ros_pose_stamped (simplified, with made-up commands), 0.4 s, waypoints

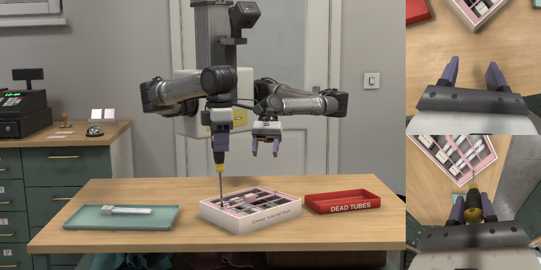R 657 -443 221, -1 0 -100, 90 -43 0, 31. L 483 -138 126, 41 -50 -76, -77 -64 1, 56. Base. Camera 1667 -1161 496, -82 54 -19, 55 83 -3
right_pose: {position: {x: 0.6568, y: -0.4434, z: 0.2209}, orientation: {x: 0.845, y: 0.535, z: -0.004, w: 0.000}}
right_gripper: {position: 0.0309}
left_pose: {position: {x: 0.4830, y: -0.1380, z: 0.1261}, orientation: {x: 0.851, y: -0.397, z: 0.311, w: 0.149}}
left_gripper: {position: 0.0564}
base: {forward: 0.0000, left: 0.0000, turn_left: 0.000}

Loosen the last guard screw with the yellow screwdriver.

right_pose: {position: {x: 0.6583, y: -0.4446, z: 0.2180}, orientation: {x: 0.537, y: 0.844, z: 0.002, w: 0.001}}
right_gripper: {position: 0.0214}
left_pose: {position: {x: 0.4826, y: -0.1377, z: 0.1260}, orientation: {x: 0.851, y: -0.397, z: 0.311, w: 0.149}}
base: {forward: -0.0001, left: 0.0000, turn_left: 0.000}
